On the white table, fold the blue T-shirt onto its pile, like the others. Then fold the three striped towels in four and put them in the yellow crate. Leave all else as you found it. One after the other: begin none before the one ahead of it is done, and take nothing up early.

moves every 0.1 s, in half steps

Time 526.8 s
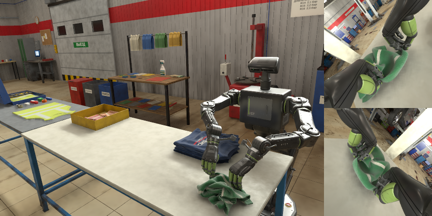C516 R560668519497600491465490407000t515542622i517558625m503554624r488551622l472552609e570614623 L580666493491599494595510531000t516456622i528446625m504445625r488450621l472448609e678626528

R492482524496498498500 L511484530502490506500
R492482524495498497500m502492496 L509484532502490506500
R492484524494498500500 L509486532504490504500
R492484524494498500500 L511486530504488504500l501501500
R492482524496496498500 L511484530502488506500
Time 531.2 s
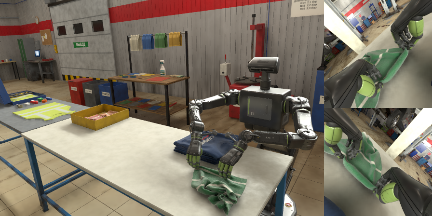C516 R543671541500599485469486406000t516542622i517558625m504554624r488550622l472552609e554617648 L573669519486599497581514556024t515470624i522432625m504431625r487429623l471431611e677631529

L501492501t500514501i499490500l501491499
L501492501t500504500i499497500l501494499
L501492501i500501500
L506492500t500499500
L507490499
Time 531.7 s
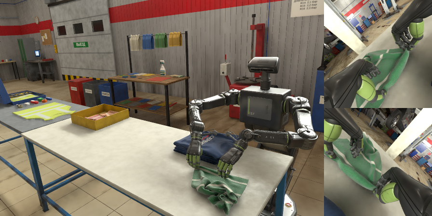C516 R543671541500599485469486406000t516542622i517558625m504554624r488550622l472552609e554617648 L573667519486599497582514556046t515484624i521423625m504423625r487423621l472421609e677631529

L507488499
L504486499500500497500
L504488499
L506488500
L507488499
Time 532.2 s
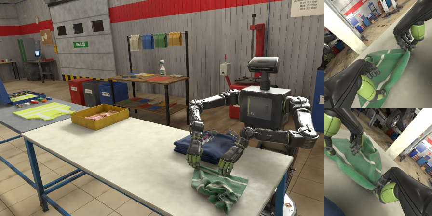C516 R543671541500599485469486406000t516542622i517558625m504554624r488550622l472552609e554617648 L574665519487599497582513556046t515484624i521423625m504423625r487423621l472421609e678629529

L509486498501500499500
L519482491500498497500
L529476482499498496500
L535472477499496496500
L537472475499496496500
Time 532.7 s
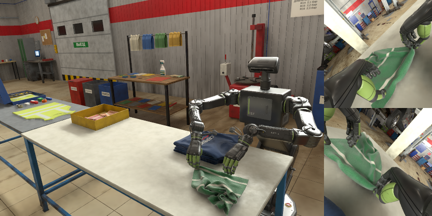C516 R543671541500599485469486406000t516542622i517558625m504554624r488550622l472552609e554617648 L580660515490599497581511558046t515484624i521423625m504423625r487423621l472421609e682626527

L535472477500496494500
L534472478500496494500
L535472477499496496500e523476490
L532474479499498496500e522478491
L521482487
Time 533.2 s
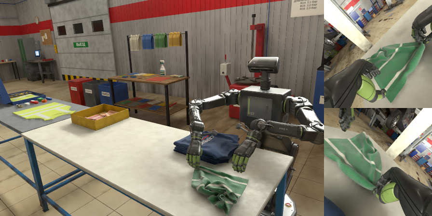C516 R543671541500599485469486406000t516542622i517558625m504554624r488550622l472552609e554617648 L590653508494600496579507560046t515484624i521423625m504423625r487423621l472421609e688621524

hold
L501498501
hold
L501502501500496500500
L505518503499488499500
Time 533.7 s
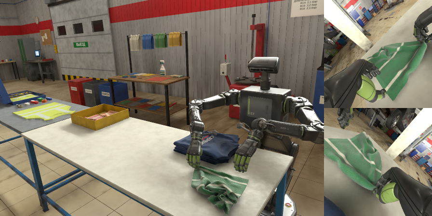C516 R543671541500599485469486406000t516542622i517558625m504554624r488550622l472552609e554617648 L591653508495600496578507562046t515484624i521423625m504423625r487423621l472421609e688621524

L509534508499478496500
L511542509499472496500
L511542509498472494500
L511542509498474494500
L511540509497474497500
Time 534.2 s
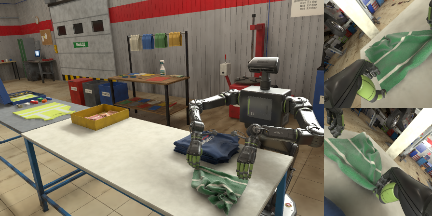C516 R543671541500599485469486406000t516542622i517558625m504554624r488550622l472552609e554617648 L594665509501600494560505580046t515484624i521423625m504423625r487423621l472421609e686626525

L508524506499484499500
L503506503
hold
hold
L501508501
L501520501
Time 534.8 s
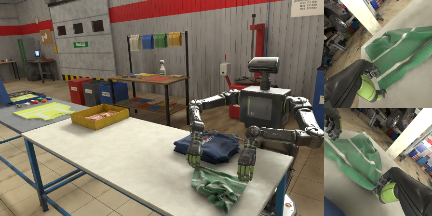C516 R543671541500599485469486406000t516542622i517558625m504554624r488550622l472552609e554617648 L594668510501600493557505582046t515484624i521423625m504423625r487423621l472421609e685628526

L501524501
L501522501
L501512501
hold
Lm500501500
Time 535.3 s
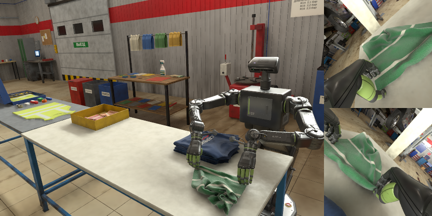C516 R543671542500599485469486406000t516542622i517558625m504554624r488550622l472552609e554617648 L594672510501600493557505582046t515484624i521423625m504423625r487423621l472421609e685630526

hold
R500498500 Lt500495500i500505500m500505500r500505500l500505500
hold
L500508497i500505500m500504500r500505500l500505500
L499508496t500495500i500505500m500504500r500505500l500505500
L499508496i500505500m500504500r500505500l500505500
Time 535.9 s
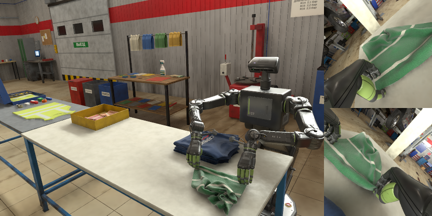C516 R543671542500599485469486406000t516542622i517558625m504554624r488550622l472552609e554617648 L594672509501600494557505582038t514482625i521429625m504429625r487429621l472427609e684630527

L499508496t501494500i500505500m500504501r500505500l500505500
L500508497t501494500i500505500m500504501r500505500l500505500
L500508497t501493500i500505500m500505500r500505500l500505500
L500508497t501493500i500505500m500506500r500505500l500505500
L500508497t500493500i500506500m500505500r500505500l500505500
